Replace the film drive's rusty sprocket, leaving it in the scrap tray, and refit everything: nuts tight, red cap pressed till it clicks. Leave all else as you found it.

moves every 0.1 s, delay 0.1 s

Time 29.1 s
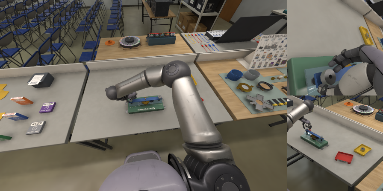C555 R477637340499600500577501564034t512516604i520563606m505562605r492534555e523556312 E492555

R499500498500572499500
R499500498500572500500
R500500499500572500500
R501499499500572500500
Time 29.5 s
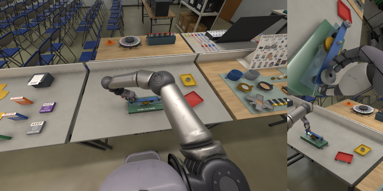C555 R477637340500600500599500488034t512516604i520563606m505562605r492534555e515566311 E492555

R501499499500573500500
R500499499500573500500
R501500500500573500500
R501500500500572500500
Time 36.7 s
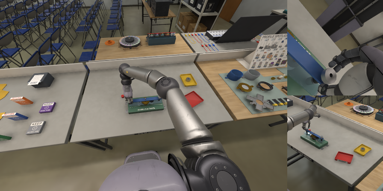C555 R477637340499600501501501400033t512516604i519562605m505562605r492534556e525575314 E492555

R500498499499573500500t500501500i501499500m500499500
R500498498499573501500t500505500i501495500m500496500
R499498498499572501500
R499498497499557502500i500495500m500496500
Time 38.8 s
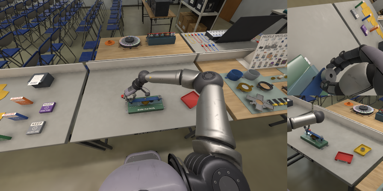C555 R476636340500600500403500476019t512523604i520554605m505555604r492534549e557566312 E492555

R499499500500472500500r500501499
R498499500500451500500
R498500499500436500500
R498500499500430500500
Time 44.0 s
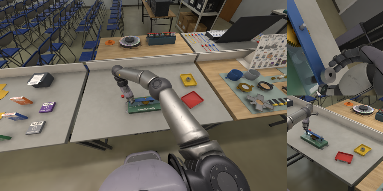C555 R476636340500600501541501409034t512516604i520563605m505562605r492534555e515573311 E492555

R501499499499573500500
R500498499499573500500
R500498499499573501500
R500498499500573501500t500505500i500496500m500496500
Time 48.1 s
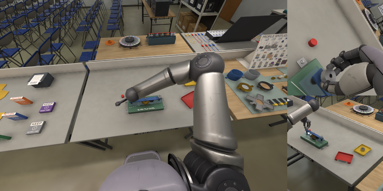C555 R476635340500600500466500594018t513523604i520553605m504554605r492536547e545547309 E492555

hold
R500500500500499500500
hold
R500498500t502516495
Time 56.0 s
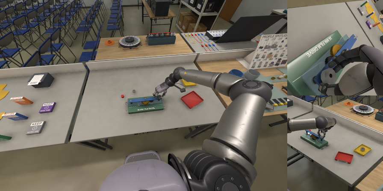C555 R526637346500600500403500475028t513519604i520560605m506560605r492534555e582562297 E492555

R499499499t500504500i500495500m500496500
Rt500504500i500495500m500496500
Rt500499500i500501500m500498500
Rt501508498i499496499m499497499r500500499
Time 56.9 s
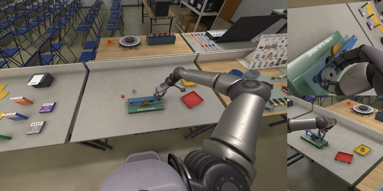C555 R526637346500600500404500472018t512525604i520556605m505555605r492534552e582562298 E492555

R499499499500439500500t502517494i499489497r500500498
R499499499500431500500t502518494m500491497r500500498
R500499498500428500500i498489497r500500498
R500498498500427500500r500500498
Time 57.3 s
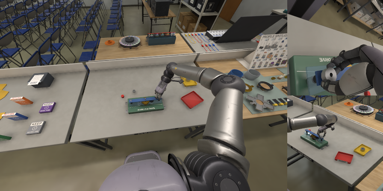C555 R526637346500600501442501419018t512525604i521555605m505555605r492534550e571565305 E492555

R500499498499427499500
R500498498499428499500t503520493i498489497r500501499
R500498498500428499500t504523491i498488496m500491496
R501498499500428500500t504524491i498487496m500490496r500501499
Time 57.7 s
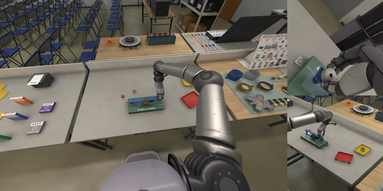C555 R526637346500600500520501402018t512524604i520554605m505554605r492535548e557565311 E492555

R501499499500427500500
R501499499500427499500r500501499
R501499499500427499500
R501499499500427500500
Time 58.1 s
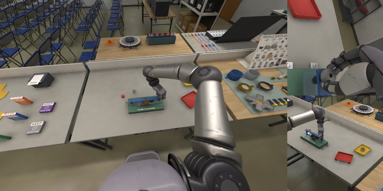C555 R526637346500600500585500448018t512524604i519554605m505554605r492536547e553560312 E492555

R501498499500427500500
R501498499500427500500
R501499499500427500500
R501499499500427500500
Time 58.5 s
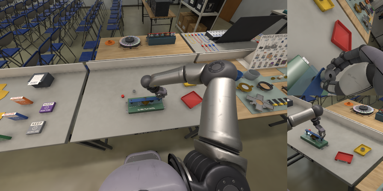C555 R527637347500600500596500527018t513523605i519554605m505553604r492536547e557553309 E492555

R501499499500427501500t502525490i499489496m500493497
R500499499500427501500e550493470
R500499499500427501500
R500499499500427500500
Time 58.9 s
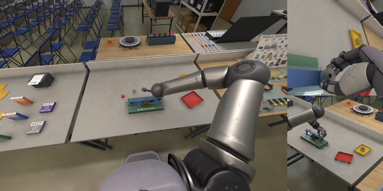C555 R527637347500600500546500589017t514523604i520553605m505553604r492536547e570548302 E492555

R499499499500426500500
R499499499500430501500t500520493i499491497m500495498e523490474
R499498499501450501500t500506498i499496499m500498499
R499498499501472502500t500498500i499500500m500500499
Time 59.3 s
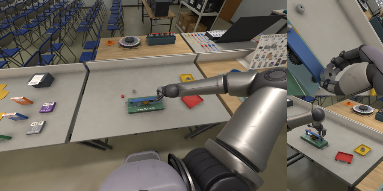C555 R526637347501600499468501595017t514524604i520555605m506554605r492536547e582546292 E492555

Rt499497500i499501500m500501500
Rt499496500i500502500m500503500
Rt499496500i500503499m500504500
Rt499494500i500507499m500508500r500499504
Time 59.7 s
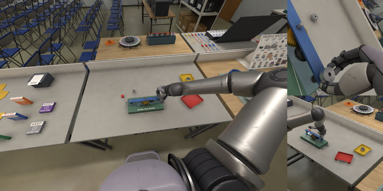C555 R526636347500600500454500589023t514521604i520557606m506556604r492536547e582544290 E492555

Ri500505500m500506501r500498505
Rt499497500r500498506
Rr500499505
hold
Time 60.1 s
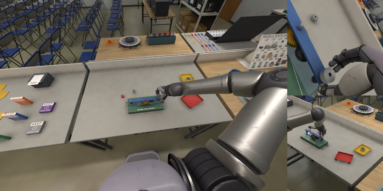C555 R526636346500600500454500589034t513516604i520563605m506562605r492534552e582544290 E492555

Rr500500502
R498500500
hold
hold
hold
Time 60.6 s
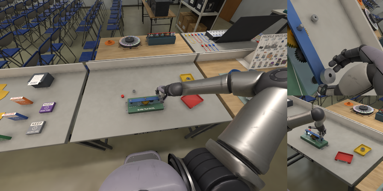C555 R526636347500600500454500589035t513515604i520563605m506562605r492534555e582544290 E492555

R499499499500523500500
R499499499500546500500
R500499499500564500500
R500498500501570500500
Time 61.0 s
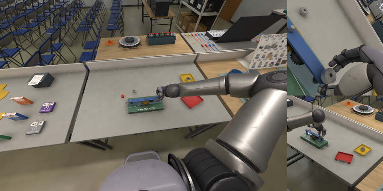C555 R526636346500600499481501598035t513515604i520563605m506562605r492534555e583547291 E492555

R499499500501572499500
R499499500501573499500
R499499499501573499500
R499499498500573499500
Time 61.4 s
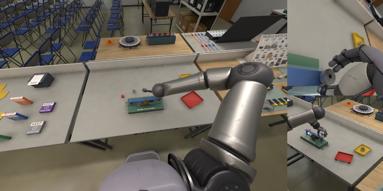C555 R526636347499600500558501581035t513515604i520563605m506562605r492534555e571549301 E492555

R499499498500572499500
R498499498500572499500e468520518
R498499498500572499500
R498499498500573500500
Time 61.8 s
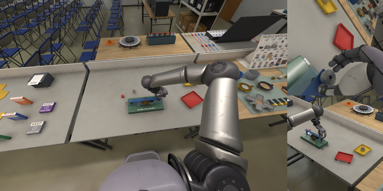C555 R526636347500600500599500512035t513515604i520563605m506562605r492534555e558553309 E492555

R498499498500573500500
R498499498500572500500
R499499499500572500500
R499499499500572500500
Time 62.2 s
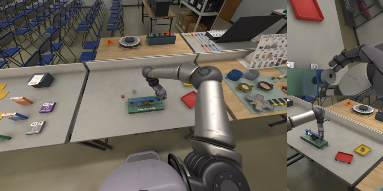C555 R526636346500600500576500435035t513515604i520563605m506562605r492534555e552560312 E492555

R500499499500572500500
R500499499500572500500
R500499499500573500500
R500498499500573500500
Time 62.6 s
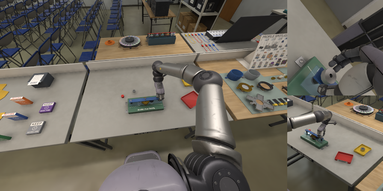C555 R526637346500600501505501400035t513515604i520563605m506562605r492534555e556565312 E492555

R499498499499573500500
R499498499499573500500t500504500i500496500m500496500
R499499499499573500500t500505500i500495500m500495500
R499499499500569500500i500495500m500495500
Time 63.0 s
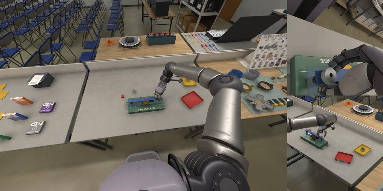C555 R526637347501600501430501429031t513517604i520561605m506560605r492534555e570565306 E492555

R499498498500550501500t500504500i500495500m500495500
R499498499500529501500t500503500i500495500m500499500
Rt500503500i500495500
Rt500504501i500499500
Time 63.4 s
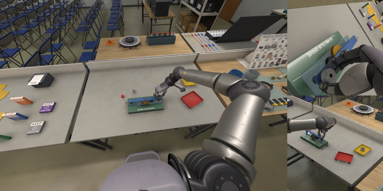C555 R526636347500600500403500475023t513521604i520556606m506557606r492534555e582563298 E492555

Rt500502499i500498499m500497499
Rt500507498i499495498m499495498r500500499
Rt501512496i499492497m499492497r500500497
Rt501510497i499493498m500494498
R499499499500487500500
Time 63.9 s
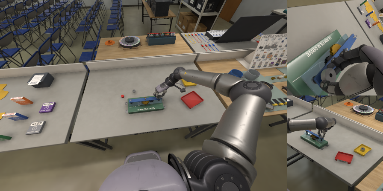C555 R526636346500600500403500476019t513523604i520555605m505555605r492534553e582563297 E492555

R499499499500465500500r500500498
R499499499500445500500r500500498
R499499499500433500500r500500498
R499499499500429500500r500500498
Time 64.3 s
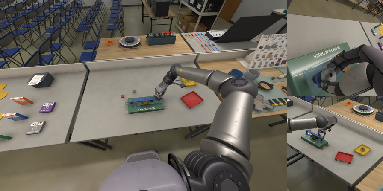C555 R526636346500600500420501441019t513523604i520555605m506555605r492534551e577564302 E492555

R499499499499428500500r500500498
R499499499499427500500r500501498
R499499499499427500500
R499499499499427500500
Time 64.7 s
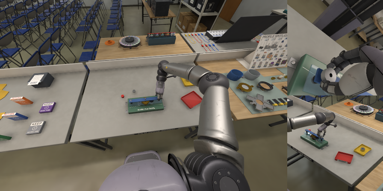C555 R526636346500600500488500401019t513523604i520555605m506555605r492534548e561566310 E492555

R500498499500427499500
R500499499500427499500t500510498r500501499
R500499499500427500500
R500499499499427500500t500511497i499493498
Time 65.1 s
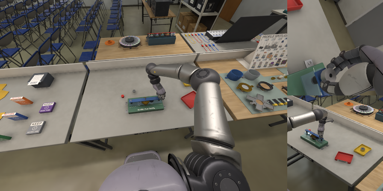C555 R526636346500600500565500424019t513523604i520554605m505554605r492535548e553563312 E492555

R499499499500427500500t501514496i499492498
R499499499500427499500t501515496m500495499
R499499499500428500500t501516495i499492498m500494498
R499499500500428500500
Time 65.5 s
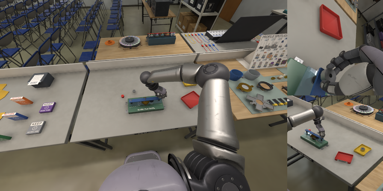C555 R526636346500600500600500496018t513523604i520554605m506554605r492536547e555556311 E492555

R499499500500428500500e535485482
R499499500500427500500
R499499499500427500500
R499499499500427500500
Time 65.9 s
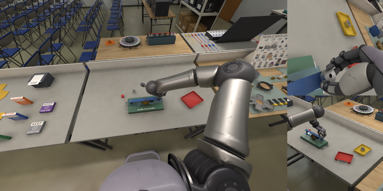C555 R526636347500600500571500571018t513523604i520554605m506554605r492536547e565551306 E492555

R498499499500427500500
R498499499500427500500e543501466
R498500499500427500500
R498499499501440500500t501508498i499496499m500497499
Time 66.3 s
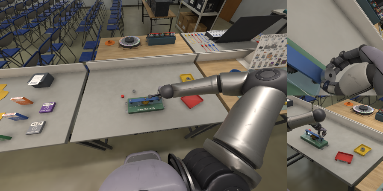C555 R526636347500600499496501600018t513523604i520554605m506554605r492536547e579549295 E492555

R498499499502462500500t500499500i500499500m500499500
Rt500498500i500501500m500501500
Rt500497500i500503500m500503500
Rt500497500i500504500m500504500
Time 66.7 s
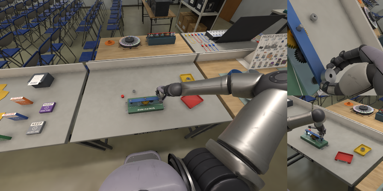C555 R526636346500600500455500589022t513521604i520555606m506555605r492536547e583546290 E492555

Rt500494500i500507500m500507500r500499502
Rt500496500r500499504
Rr500499504
Rr500499505
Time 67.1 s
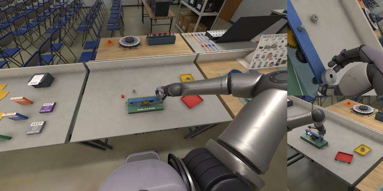C555 R526636346500600500455500589033t512516604i520562605m506562605r492535550e584546290 E492555

Rr500499504
R499500499499512500500r500499504
R500500500499534500500
R500499500500554500500
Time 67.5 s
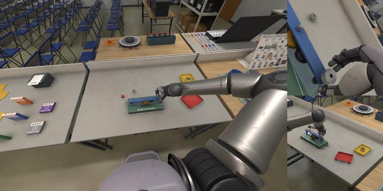C555 R526637346500600499461501592034t512516604i520563605m506563605r492533555e584547290 E492555

R499498500501566500500
R499498500502571500500e463505532
R499499500501572499500
R499499499501572499500
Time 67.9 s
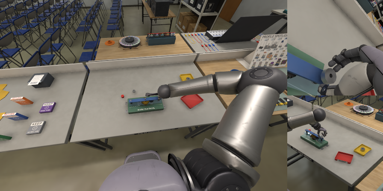C555 R526637347499600499531501595034t512516604i520563605m506563605r492533555e577549297 E492555

R499499499501572499500
R499499498500572499500
R499499498500573499500
R498499498500573499500e471521516
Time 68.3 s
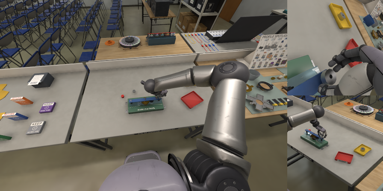C555 R526637347499600500591501542034t512516604i520563605m506563605r492533555e563552307 E492555

R498499498500573499500
R499499498500572500500
R499499498500572500500
R499499499500572500500
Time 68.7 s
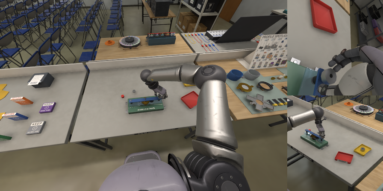C555 R526637346500600500592500462034t512516604i520563605m506563605r492533555e554559311 E492555

R499499499499572500500
R500499499499572500500
R500499499500572500500
R500499499500573499500
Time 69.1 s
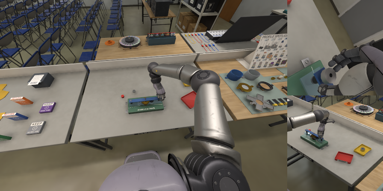C555 R526637346499600500535500406034t512516604i520563605m506563605r492533555e554565312 E492555

R500499499500573499500
R500498499499573500500
R499498499499572500500
R499498499499572500500t500504501i499494500m500495500
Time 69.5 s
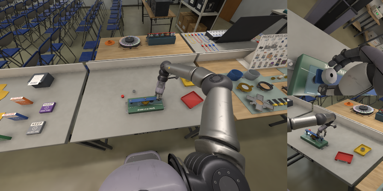C555 R526637346500600501455501411034t512516604i520563605m506563605r492533555e564567309 E492555

R499499499499573500500
R499498499500561501500t500504500i500494500m500495500
R499498499500540501500t500505500i500494500m500495500
Rt500505500i500494500m500495500
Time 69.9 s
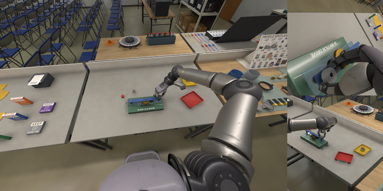C555 R526637347500600500406500466025t513520605i520557606m506558605r492533555e579565300 E492555

Ri500499500m500495500
Rt500501499i500498499m500499499
Rt501508498i499495499m499497499r500501499
Rt501514496i499491498m499494498r500500498
Rt501517495i498490497m499492497r500500497
